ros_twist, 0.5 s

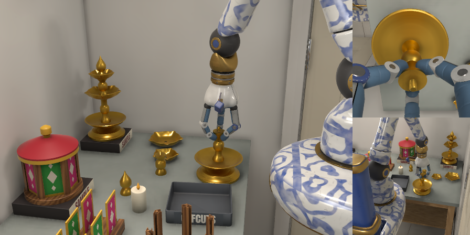R 368 -147 121, 3 -2 -100, 90 -43 4, 13, tips 0 -13 143, 12 8 144, -13 9 143. Base. Camera 237 842 555, 23 -91 -36, -97 -24 -2

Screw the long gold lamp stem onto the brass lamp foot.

twist: {linear: {x: 0.005, y: -0.001, z: 0.000}, angular: {x: 0.00, y: 0.00, z: -2.12}}
gripper: {position: 0.000}
thumb: {thumb_x: 0.000, thumb_y: 0.000, thumb_z: 0.000}
index: {index_x: 0.000, index_y: 0.000, index_z: 0.000}
middle: {middle_x: 0.002, middle_y: 0.000, middle_z: -0.002}
cmd_vel: {linear: {x: 0.000, y: 0.000}, angular: {z: 0.000}}
